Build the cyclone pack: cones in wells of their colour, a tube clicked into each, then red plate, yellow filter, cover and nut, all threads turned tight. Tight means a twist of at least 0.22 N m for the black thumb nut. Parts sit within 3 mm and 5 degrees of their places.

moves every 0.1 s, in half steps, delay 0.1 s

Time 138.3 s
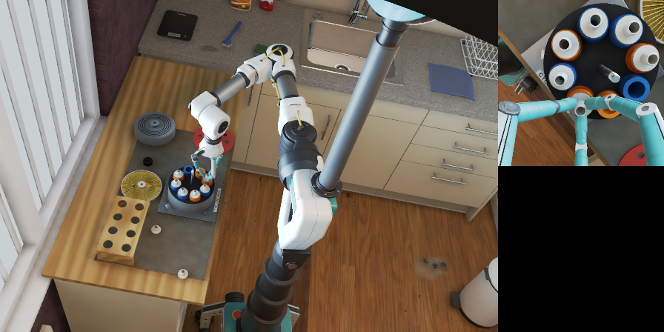C550 R513869539500600500471500596010t500488698i510506698m491506698e567785608

R501506496
R501512496t500510496i486492494m514492494
R503514497t500503499i495497498m505497498
Rt500499500i501500500m499500500
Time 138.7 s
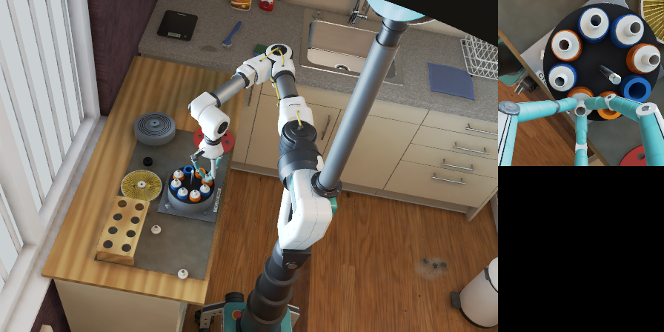C550 R513871539500600500471500596011t500488698i510506698m490506698e566785608

Rt500499500i501501500m499501500
Rt500498500i501501500m499501500
Rt500498500i502501500m498501500
Rt500496500i503502500m497502500
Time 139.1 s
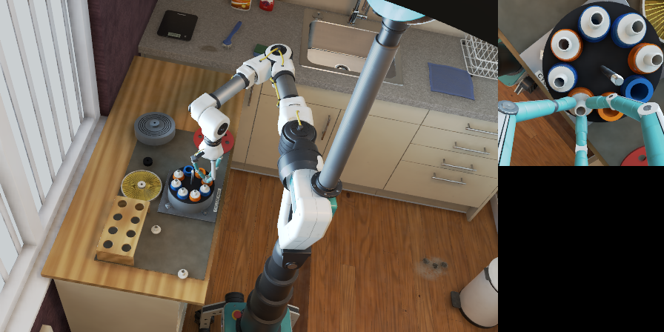C550 R513871539500600500471500596015t500485698i512507699m488507699e567785608

Rt500497500i504502500m496502500
Rt500497500i504502500m496502500
Rt500498501i503501501
R501494496t500498501i502501501m498501501
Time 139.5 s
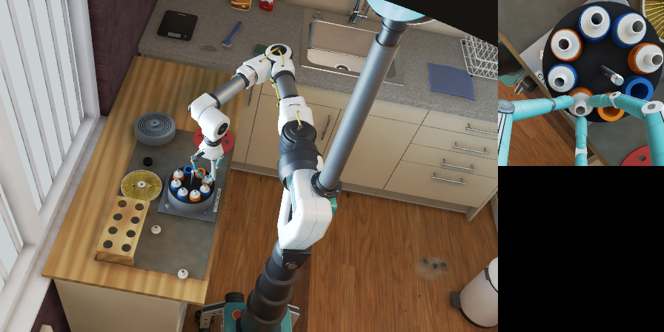C550 R513871539500600500471500596025t500481698i516509699m484510699e567785608

R501478496
R502456494i499500500
R504430478i499500500
R509416454i499500500
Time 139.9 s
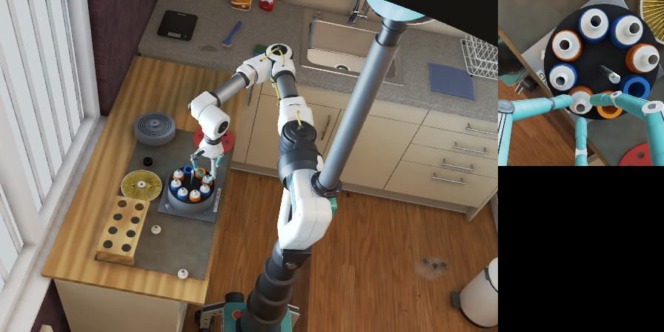C550 R513867538500600500471500596027t500480699i517510700m483510700e567785608

R513434419i501500500
R517466387i501500500
R510500365
R499520354
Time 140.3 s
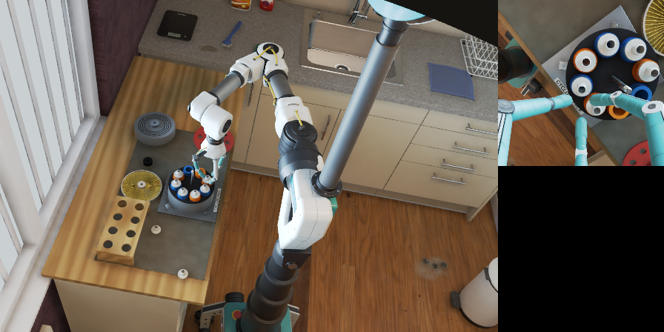C550 R515859525500600500471500596027t500480699i517510700m483510700e550784605

R478530353
R463536354
R458540356e329478387
R458544356
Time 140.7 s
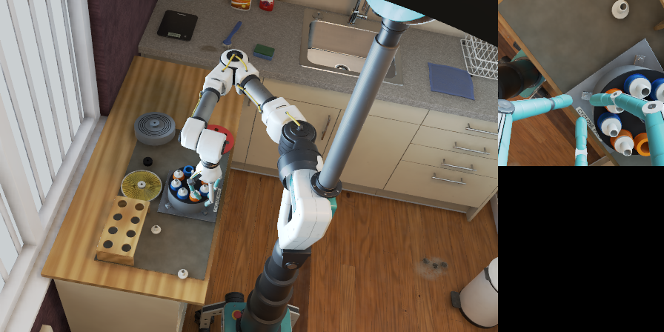C550 R510865503500600500471500596027t500480699i518510700m483510700e520787590

R461546359
R467548360
R471550359
R476552359
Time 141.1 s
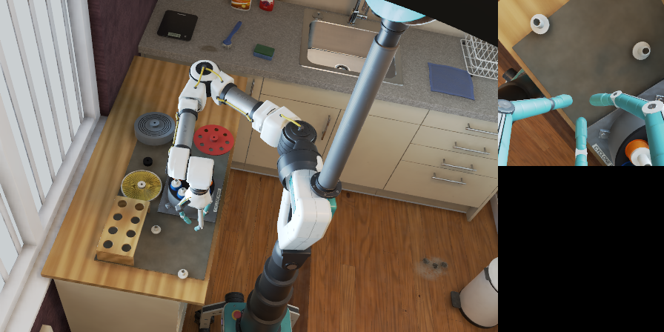C550 R504872482501600501471499596027t500480699i518510700m483510700e499786569

R479552362e426538368
R481550367e439536373
R484544383
R488536401
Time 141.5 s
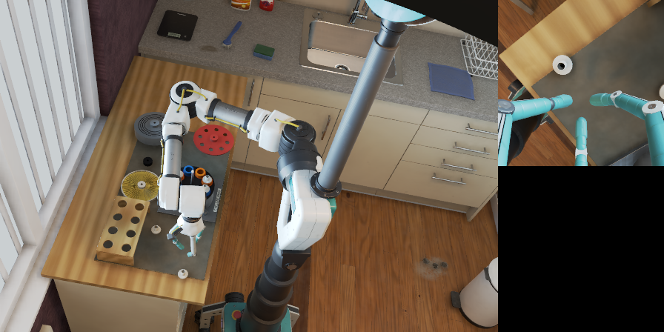C550 R500880462501600501471499596027t500480699i518510700m483510700e488791548

R491526426
R496518447
R499512468
hold
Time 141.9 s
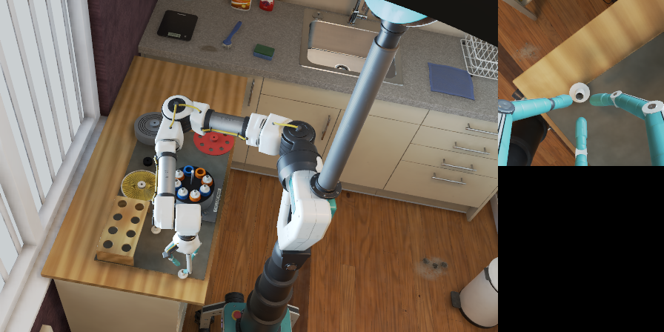C550 R499884453500600500471500596027t500480699i518510700m483510700e485795538

hold
R501498496
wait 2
R502514501
R500528504
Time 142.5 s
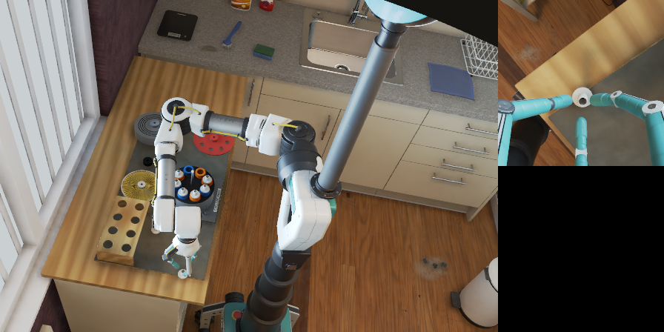C550 R499884452500600500471500596027t500480699i518510700m483510700e485795538

R500540504
R501542503
R502536501
R503528499
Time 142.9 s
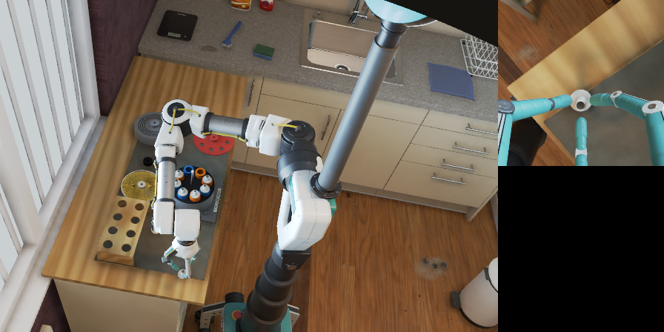C550 R499890453500600500471500596027t500480699i518510700m483510700e485798538

hold
hold
hold
Rt500502500i497499500m503498500
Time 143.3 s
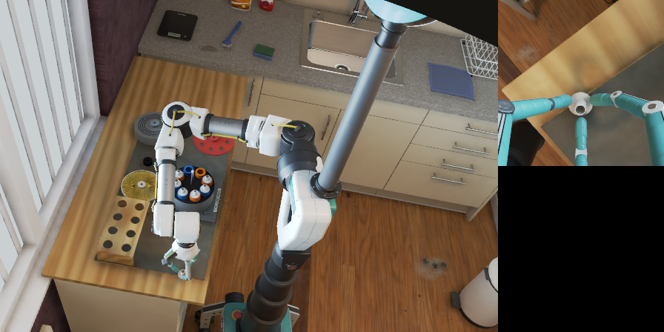C550 R499893453500600500471500596027t500480699i517510700m483510700e485800538

R503500497t500504500i495498500m505497500
hold
Rt500504500i496498500m503498500
Rt500502500i497498499m503498499
Rt500507498i491494496m510494496
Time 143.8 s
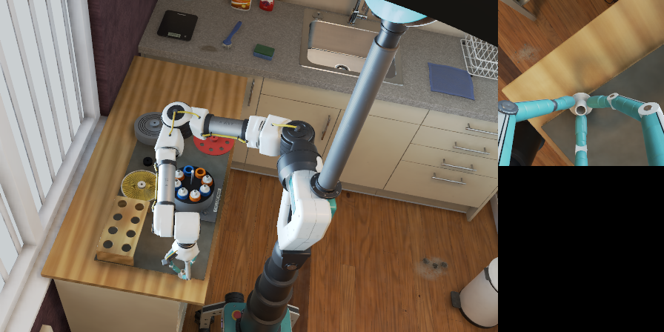C550 R499893453500600500471500596016t500485699i512507700m488507700e485800538

R501496498t500501500i499499500m502499500
R502480501t500506498i492495497m508496497
R502458505t500512496i484492494m515491494
R500432523t500515494i480489491m519489491
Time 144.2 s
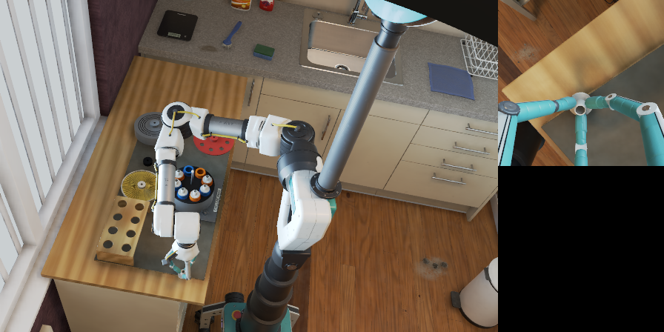C550 R499892453500600500471500596012t500487699i510506699m490506699e485799538

R500414545t500513496i482490493m517490493
R498406574t500511496i484490493
R498408597t500511496e540440609
R497416616e557442628
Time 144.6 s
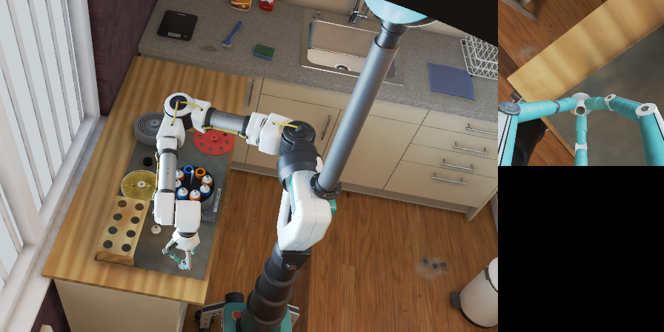C550 R498880460500600500471500596010t500488698i510506699m490506699e488791549

R498426625i484491493m516491493e572450640
R500434632e586456641
R503440636e599464641
R505440636e613470638
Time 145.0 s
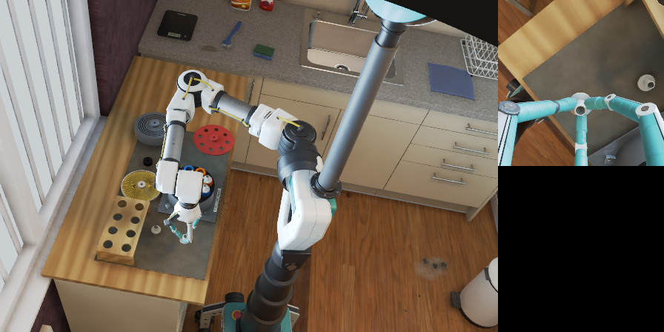C550 R497869479500600499471500596010t500488698i510506698m490506699e500784570

R507442635t500512496i483490493m517490493e626474632
R512442635e637478626
R515444636503502499500e645482616
R520442635
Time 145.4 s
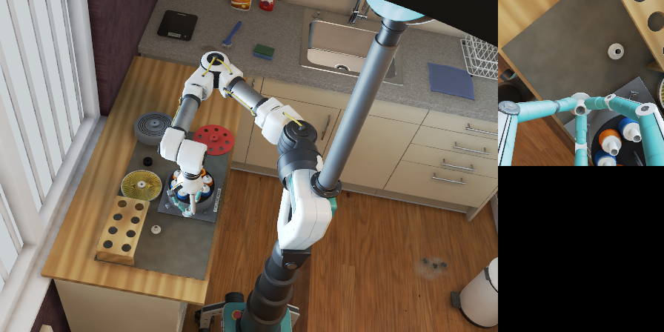C550 R498860500500600499471500596010t500488698i510506699m490506699e519780589

R522442634
R525446633
R529452635
R531468635t500511496i484491493m516491493
